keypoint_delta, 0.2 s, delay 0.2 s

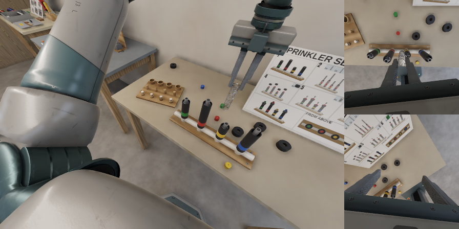R 565 151 240, 0 100 0, 9 0 -100, 128. L 215 261 349, -1 100 0, 88 1 -48, 24. Base. Camera 570, 0 77 64, 100 0 0

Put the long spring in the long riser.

R500500500 L566482409482500509521500488 B500500500
